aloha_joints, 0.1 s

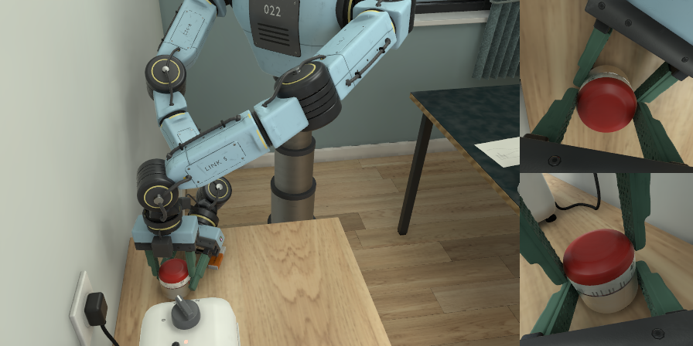R joints 61 -6 -122 57 -14 -51 -58, 561 94 19, 88 29 -38, 31 -95 -1, 61. L joints 79 6 -111 44 99 -67 -107, 568 96 57, 0 0 -100, -57 82 1, 61. Torso joints 456. Camera 933 608 713, -64 -51 -58, -61 79 -2
[1.373, 0.096, -1.944, 0.760, 1.721, -1.166, -1.862, 0.55, 1.066, -0.098, -2.124, 0.990, -0.239, -0.882, -1.014, 0.55, 0.456]

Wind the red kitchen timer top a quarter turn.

[1.374, 0.098, -1.943, 0.762, 1.720, -1.165, -1.861, 0.67, 1.066, -0.098, -2.124, 0.990, -0.238, -0.882, -1.015, 0.75, 0.456]
